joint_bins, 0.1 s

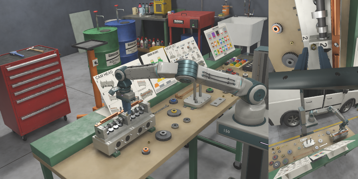R joints 29 62 -58 63 50 79 103, 435 -532 192, 0 0 -100, -4 -100 0, 22. Torso joints 569. Base. Camera 1350 481 906, -64 -66 -40, -69 72 -9

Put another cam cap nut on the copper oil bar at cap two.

126 119 127 147 124 121 109 51 128 128 128 128
